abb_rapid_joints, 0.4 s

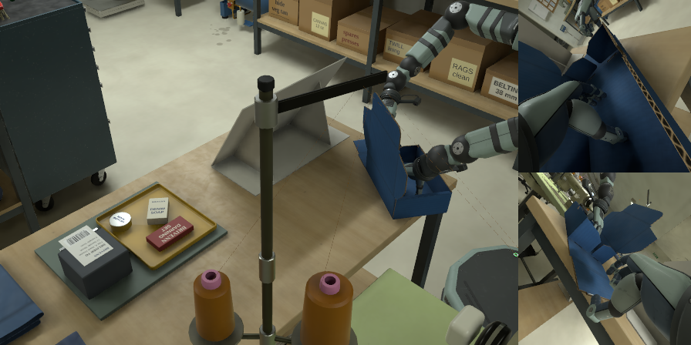R joints 95 65 44 93 -15 -31 -103, 508 -239 837, 24 45 -86, 44 74 51, 28, tips 13 11 90, 13 67 91, 6 37 62, -8 33 55. L joints 110 16 37 86 4 -18 -79, 537 30 834, 2 0 -100, -29 96 0, 72, tips 12 1 105, 18 -82 106, 4 -85 105, -11 -84 102. Torso joints 692. Base. Camera 1115 1118 1808, -12 -78 -61, -99 16 -1
T_ROB_R: MoveAbsJ [95.4,65.0,44.0,92.8,-15.0,-30.6,-102.7], vmax, fine, tool0;
T_ROB_R: g_MoveTo 27.9;
T_ROB_R: Set_thumb [13.0,11.3,90.4];
T_ROB_R: Set_index [13.1,67.0,90.8];
T_ROB_R: Set_middle [5.7,36.6,62.5];
T_ROB_R: Set_ring [-8.5,33.5,55.2];
T_ROB_L: MoveAbsJ [109.7,15.9,36.7,85.7,3.8,-18.5,-79.5], vmax, fine, tool0;
T_ROB_L: g_MoveTo 71.6;
T_ROB_L: Set_thumb [12.4,0.8,105.1];
T_ROB_L: Set_index [17.5,-81.6,105.6];
T_ROB_L: Set_middle [3.6,-85.2,104.6];
T_ROB_L: Set_ring [-10.6,-83.5,102.3];
Set_torso [692.1];
Set_base [0.0,0.0,0.0];

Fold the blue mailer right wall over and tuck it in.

T_ROB_R: MoveAbsJ [95.0,64.2,44.4,92.0,-15.2,-30.6,-102.1], vmax, fine, tool0;
T_ROB_R: g_MoveTo 28.5;
T_ROB_R: Set_thumb [12.9,10.8,90.2];
T_ROB_R: Set_index [13.2,67.8,91.0];
T_ROB_R: Set_middle [5.1,36.6,62.5];
T_ROB_R: Set_ring [-8.5,33.5,54.9];
T_ROB_L: MoveAbsJ [107.2,16.0,35.9,84.7,3.2,-18.3,-80.5], vmax, fine, tool0;
T_ROB_L: g_MoveTo 73.9;
T_ROB_L: Set_thumb [12.4,2.7,105.0];
T_ROB_L: Set_index [17.3,-82.2,105.6];
T_ROB_L: Set_middle [3.6,-85.8,105.6];
T_ROB_L: Set_ring [-10.5,-82.9,102.2];
Set_torso [690.9];
